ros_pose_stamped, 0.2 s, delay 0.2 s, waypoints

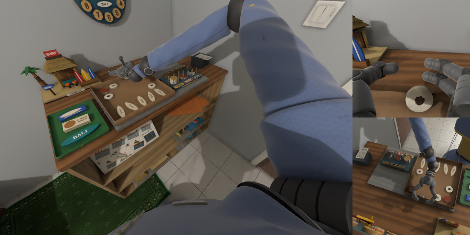R 982 176 84, 86 46 -22, 47 -88 0, 49, tips 0 -36 159, 15 35 161, -15 35 160. Base. Camera 134 -21 456, 65 -15 -74, -23 -97 0
pose: {position: {x: 0.9819, y: 0.1758, z: 0.0840}, orientation: {x: -0.757, y: -0.189, z: -0.606, w: 0.152}}
gripper: {position: 0.0485}
thumb: {thumb_x: 0.0000, thumb_y: -0.0363, thumb_z: 0.1591}
index: {index_x: 0.0152, index_y: 0.0348, index_z: 0.1605}
middle: {middle_x: -0.0152, middle_y: 0.0347, middle_z: 0.1603}
base: {forward: 0.0000, left: 0.0000, turn_left: 0.000}

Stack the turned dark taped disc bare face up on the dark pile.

pose: {position: {x: 0.9645, y: 0.1847, z: 0.0835}, orientation: {x: -0.759, y: -0.187, z: -0.605, w: 0.151}}
gripper: {position: 0.0486}
thumb: {thumb_x: 0.0000, thumb_y: -0.0364, thumb_z: 0.1592}
index: {index_x: 0.0152, index_y: 0.0343, index_z: 0.1598}
middle: {middle_x: -0.0152, middle_y: 0.0353, middle_z: 0.1601}
base: {forward: -0.0002, left: 0.0004, turn_left: 0.000}
